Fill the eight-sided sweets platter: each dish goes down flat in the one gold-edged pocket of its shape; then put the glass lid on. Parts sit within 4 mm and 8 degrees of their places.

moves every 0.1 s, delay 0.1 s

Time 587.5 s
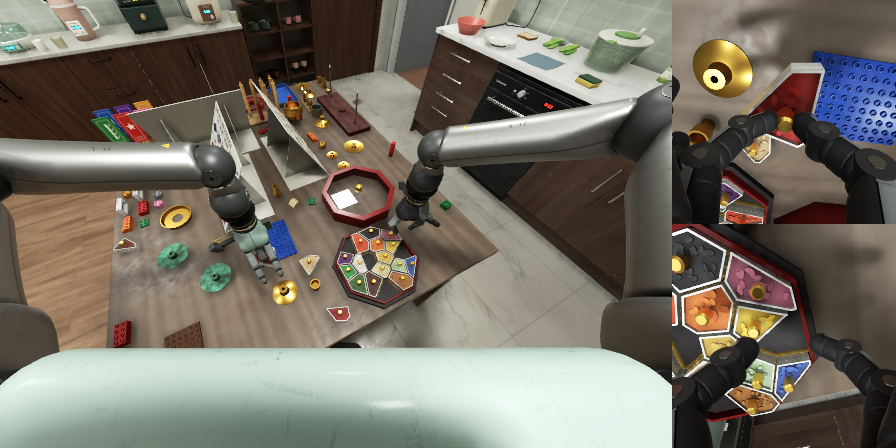C556 R553651350503600501596497527036t500472645i523598633m500526646r477603629e601537311 L450645323501600497450503586009t500515645i523422645m500488647r477420645e385545304 E500556

L565498492500486499500e557498531
L564499489500486499500
L565498489501486499500e561498522
L564500487500486500500e566495517
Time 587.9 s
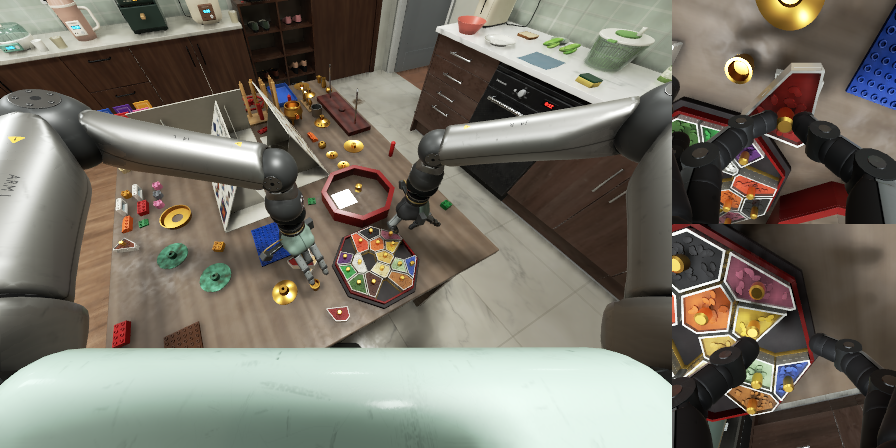C556 R553650350502600501596497527036t500472645i523598633m500526646r477603629e600537311 L477645320502600498433503574009t500515645i523422645m500488647r477420645e409544318 E500556

L563499487500486500500e565500511
L563499484500486499500e560507506
L563498483500486499500e561508501
L561499482500487499500e562497496
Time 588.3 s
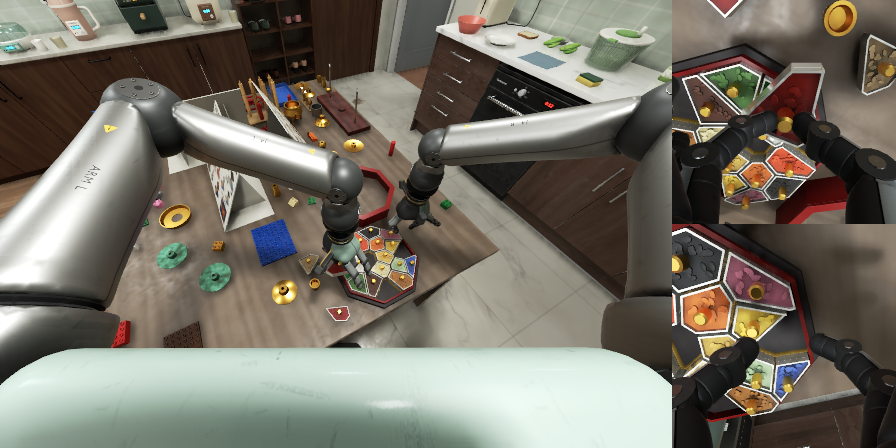C556 R553650350502600501596498527036t500472645i523598633m500526646r477603629e600537311 L505645315502600498419503558009t500515645i523422645m500488647r477420645e437544324 E500556

L560502481500487499500e561498491
L556508481501487500500
L546519483501489500500
L527526490500494499500
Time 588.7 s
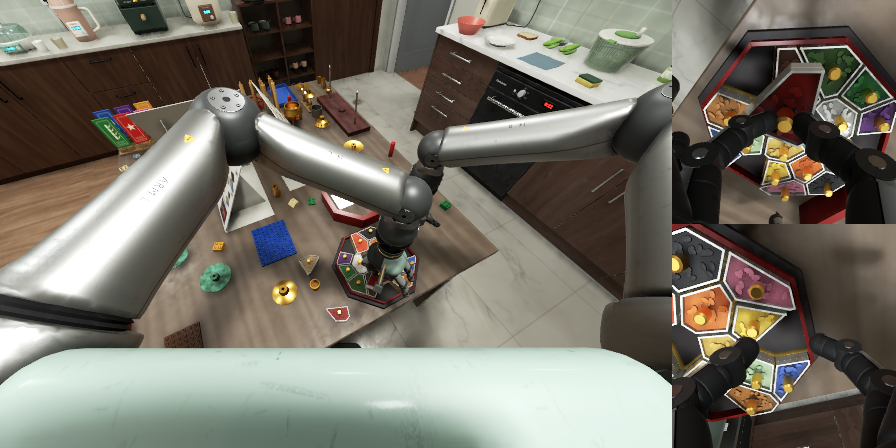C556 R553651350502600501596498527036t500472645i523598633m500526646r477603629e600537311 L532647307502600499409502541009t500515645i523422645m500488647r477420645e464546320 E500556

L508529496e508528496
L498518500e500518499
Le500505500
hold
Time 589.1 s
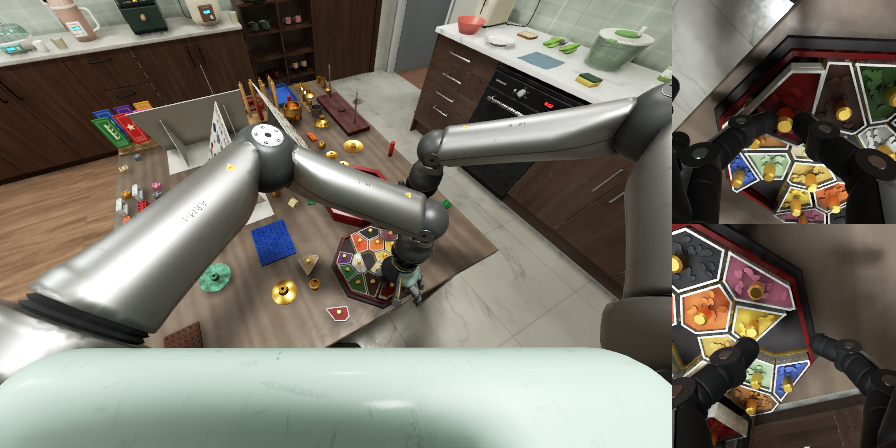C556 R553651350502600501596498527036t500472645i523598633m500526646r477603629e599537312 L539658304502600498407503536009t500515645i523422645m500488647r477420645e471556317 E500556

hold
hold
hold
L497499499
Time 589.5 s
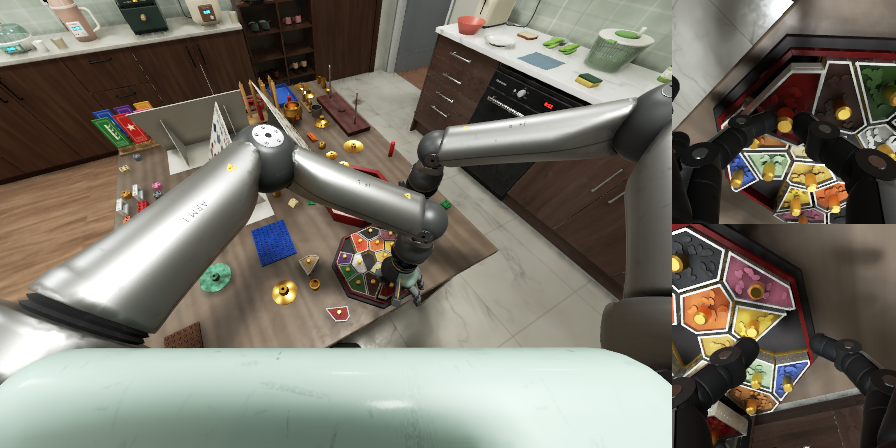C556 R553651350502600501596498527036t500472645i523598633m500526646r477603629e600537312 L539658305502600499407503536009t500515645i523422645m500488647r477420645e471555317 E500556

L496499499
hold
hold
L501501499500502500500
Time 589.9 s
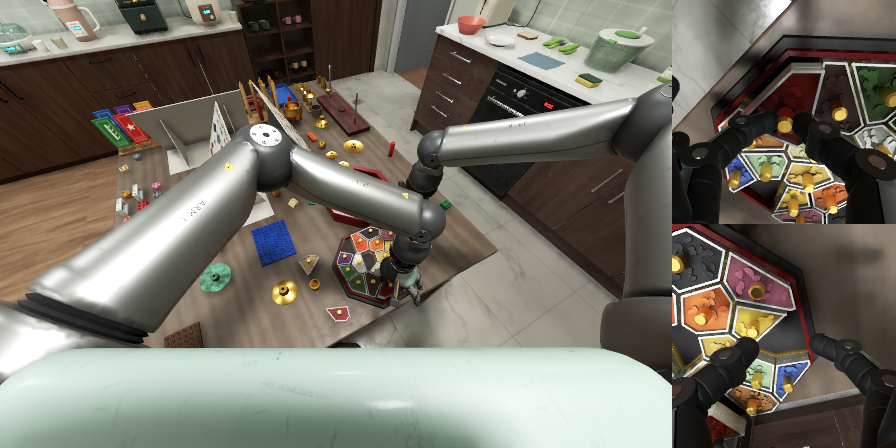C556 R553651350502600501596497527036t500472645i523598633m500526646r477603629e600537311 L538658305503600499407503536009t500515645i523422645m500488647r477420645e471555318 E500556

L501504499500503500500
L500508499500502500500
L500511499500501500500
L499511499
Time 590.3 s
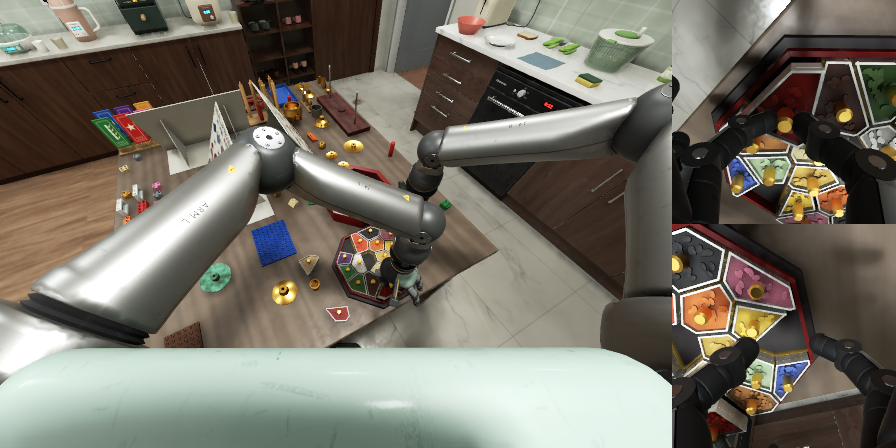C556 R553651350502600501596498527036t500472645i523598633m500526646r477603629e600537312 L538660305502600498408503539009t500515645i523422645m500488647r477420645e472556317 E500556

L499510499
L499507499
L499504499
hold
